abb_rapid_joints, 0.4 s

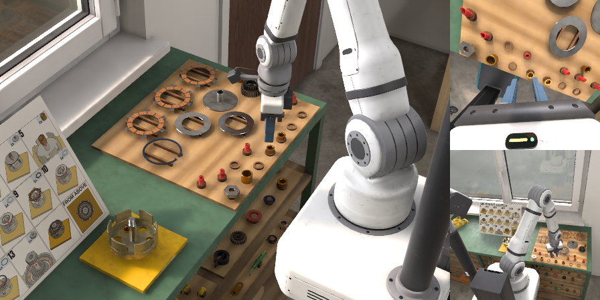R joints 31 32 135 3 14 -61, 372 -186 88, 0 1 -100, 46 -89 -1, 31. Torso joints 532. Base. Camera -192 1011 1192, 37 -65 -66, -86 -51 2
MoveAbsJ [31.1,31.9,134.9,2.5,13.6,-60.7], vmax, fine, tool0;
g_MoveTo 30.7;
Set_torso [532.5];
Set_base [0.0,0.0,0.0];

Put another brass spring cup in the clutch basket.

MoveAbsJ [33.9,36.7,133.3,3.5,10.0,-66.7], vmax, fine, tool0;
